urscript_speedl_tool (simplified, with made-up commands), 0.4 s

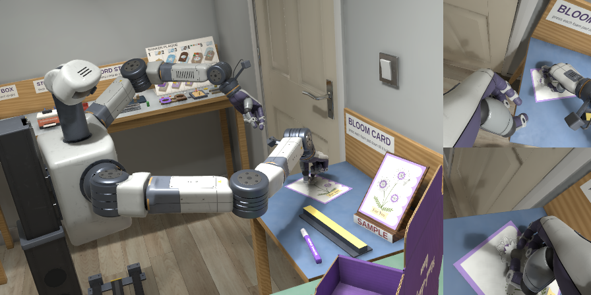R 202 745 1431, 1 100 2, 55 -2 84, 7, tips 18 31 106, 18 63 108, 6 43 68, -10 41 61, -22 40 55. L 49 563 1520, 15 67 -73, -64 -50 -58, 6, tips 15 -31 124, 16 -62 125, 6 -43 74, -10 -40 66, -21 -39 60. Base. Camera 757, -5 38 92, 99 13 0

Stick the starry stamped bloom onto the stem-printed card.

right: speedl(in_tool([0.028, -0.018, -0.094, -0.31, 0.07, 0.27]), a=5)
right: rq_move(242)
right: set_thumb([0.000, 0.000, 0.000])
right: set_index([0.000, 0.000, 0.000])
right: set_middle([0.000, 0.000, 0.000])
right: set_ring([0.000, 0.000, 0.000])
right: set_little([0.000, 0.000, 0.000])
left: speedl(in_tool([0.000, 0.000, 0.000, 0.00, 0.00, 0.00]), a=5)
left: rq_move(238)
left: set_thumb([0.000, 0.000, 0.000])
left: set_index([0.000, 0.000, 0.000])
left: set_middle([0.000, 0.000, 0.000])
left: set_ring([0.000, 0.000, 0.000])
left: set_little([0.000, 0.000, 0.000])
set_base([0.000, 0.000, 0.000])
